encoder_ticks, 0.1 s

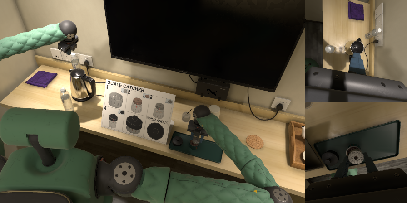R joints 109 102 -115 129 -97 87 -132, 464 -580 76, 0 0 -100, -34 -94 1, 42. L joints 111 36 -92 101 82 -102 124, 814 148 399, 36 28 -89, 85 -50 18, 0. Torso joints 556. Base. Camera -382 -350 1205, 71 1 -70, 2 -100 0
3287,3208,741,3516,939,3043,548,42,3311,2458,1001,3202,2976,884,3455,0,556,0,0,2048

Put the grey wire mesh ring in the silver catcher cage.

3277,3198,732,3516,932,3027,559,34,3311,2458,1001,3202,2976,884,3455,0,556,0,0,2048
